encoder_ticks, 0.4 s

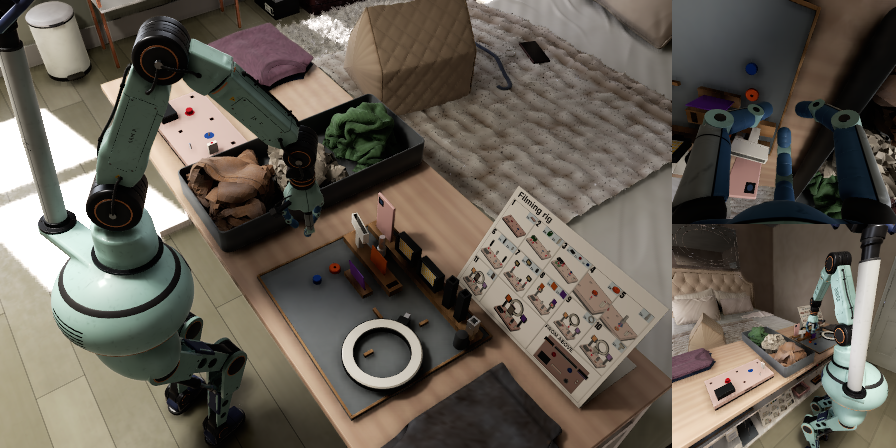R joints 46 14 120 11 40 -110, 268 -288 955, 1 1 -100, 57 82 2, 31, tips 0 -24 146, 20 12 147, -21 12 147. Torso joints 266. Base. Camera -498 -999 2098, 53 42 -74, 62 -78 -1
2576,2212,3418,2170,2506,800,31,0,-24,146,20,12,147,-21,12,147,266,0,0,2048

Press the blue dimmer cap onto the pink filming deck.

2650,2342,3387,2200,2413,697,32,0,-23,146,20,12,147,-20,12,147,266,0,0,2048
